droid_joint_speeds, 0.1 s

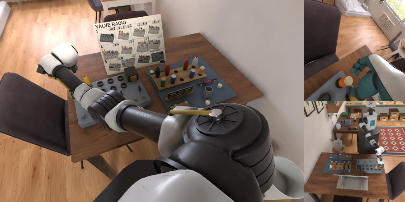R joints 55 -4 45 -8 -63 8, 706 -205 140, -3 -2 -100, 100 -8 -3, 35, tips 15 22 125, 23 72 125, 6 72 125, -10 41 64, -21 39 59. Torso joints 356. Base. Head -49 53. Camera 57 -59 698, 37 -46 -81, -75 -66 2

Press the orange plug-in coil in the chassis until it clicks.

[0.00, -0.01, -0.02, -0.01, 0.02, 0.01, 0.75, 0.000, 0.000, 0.000, 0.000, 0.000, 0.000, 0.000, 0.000, 0.000, 0.000, 0.000, 0.000, 0.000, 0.000, 0.000, 0.000, 0.000, 0.000, 0.00, 0.00, 0.00]
